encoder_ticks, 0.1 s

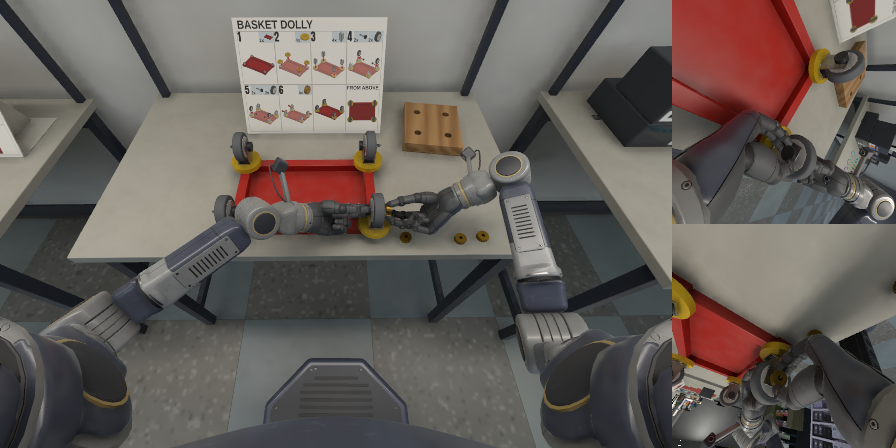R joints 48 37 -48 76 82 -102 105, 471 -126 85, -2 100 1, -13 0 -99, 19, tips 14 28 125, 23 62 126, 6 61 126, -10 43 56, -22 42 51. L joints 49 41 -93 96 68 -37 110, 469 -60 86, 3 -100 0, -53 -1 85, 18, tips 15 -30 124, 24 -64 125, 6 -63 125, -10 -40 60, -21 -40 54. Torso joints 551. Base. Head 0 57. Camera 103 1 599, 54 0 -84, 0 -100 0
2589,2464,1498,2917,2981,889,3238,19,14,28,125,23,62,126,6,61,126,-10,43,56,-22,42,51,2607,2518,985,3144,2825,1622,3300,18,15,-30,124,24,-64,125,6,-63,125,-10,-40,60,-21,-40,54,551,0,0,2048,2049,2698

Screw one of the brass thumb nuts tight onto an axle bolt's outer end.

2589,2464,1498,2915,2981,889,3236,4,17,47,119,21,48,121,6,55,123,-10,44,56,-22,42,51,2626,2505,962,3150,2795,1667,3262,4,16,-46,119,23,-55,123,6,-56,122,-10,-40,58,-21,-40,52,552,0,0,2048,2049,2698
